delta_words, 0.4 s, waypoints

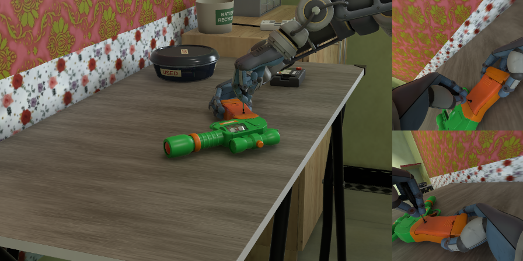R 71 425 1354, 9 45 -89, -100 0 -10, 42, tips 12 10 105, 20 65 105, 5 65 106, -9 36 47. L 92 375 1289, -16 99 0, 97 16 18, 0, tips 12 -37 104, 20 -42 105, 6 -41 104, -8 -36 47. Camera 446, -1 33 95, 100 2 0

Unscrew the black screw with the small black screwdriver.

R right 0 tipaway 0 close 15t501517498i499492499m500492498r500499500 L left 1 up 2 tipaway 0t502489496i499504498m500503498r500500500
